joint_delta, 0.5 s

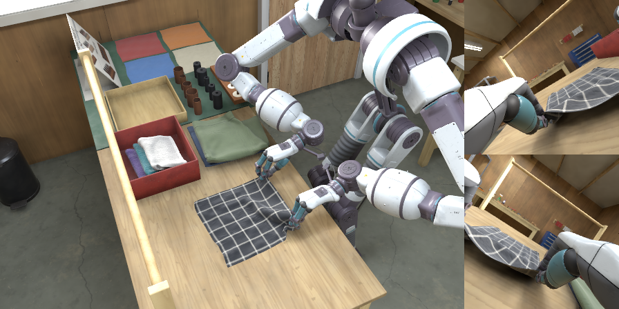R joints 73 25 -120 128 -32 -110 108, 435 36 46, 56 3 -83, 83 3 56, 0, tips 21 48 154, 27 62 155, 6 57 153. L joints 8 63 -52 136 -51 -75 101, 419 274 44, 54 11 -83, -81 -19 -55, 0, tips 22 -49 154, 25 -65 155, 6 -53 151. Torso joints 494. Base. Camera 868 1005 1221, -22 -67 -71, -94 35 -4

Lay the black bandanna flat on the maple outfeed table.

R490503504499488503495500t504530488i502481492m501494497 L496499498498491499504500t502472488i504521491m500501499 B500500500
